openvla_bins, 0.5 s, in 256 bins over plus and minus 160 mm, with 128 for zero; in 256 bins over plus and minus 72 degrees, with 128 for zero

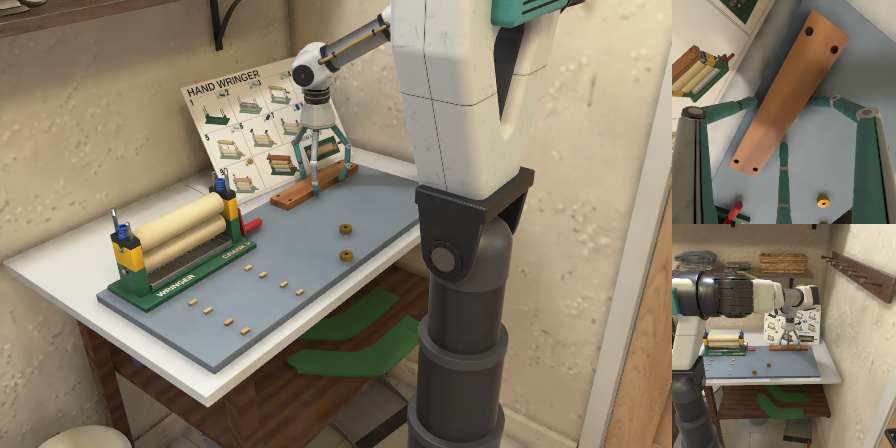R -38 -105 1543, 3 87 50, 78 29 -55, 93, tips 0 -53 200, 46 27 200, -46 26 199. Base. Camera 706, -3 -87 -49

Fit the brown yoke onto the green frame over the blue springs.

128 129 128 128 128 128 109 128 137 128 121 124 128 136 123 128 128 128 128
